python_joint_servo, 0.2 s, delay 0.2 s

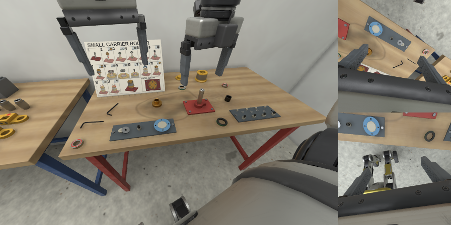R joints 151 58 -123 117 126 -96 51, 330 -249 279, -1 1 -100, 1 -100 -1, 110. L joints 127 1 -95 70 126 -98 70, 400 -53 320, 0 0 -100, 0 100 0, 110. Torso joints 364. Base. Camera 113 -37 421, 64 -32 -70, -45 -89 0
right.servo_j([2.644, 1.008, -2.150, 2.040, 2.206, -1.677, 0.898])
right.gripper.move(0.110)
left.servo_j([2.215, 0.020, -1.662, 1.228, 2.205, -1.716, 1.227])
left.gripper.move(0.110)
torso.move(0.364)
base.move(0.000, 0.000, 0.000)

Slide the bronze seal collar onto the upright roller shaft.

right.servo_j([2.585, 0.990, -2.125, 2.026, 2.167, -1.667, 0.909])
right.gripper.move(0.106)
left.servo_j([2.214, 0.019, -1.662, 1.225, 2.205, -1.716, 1.225])
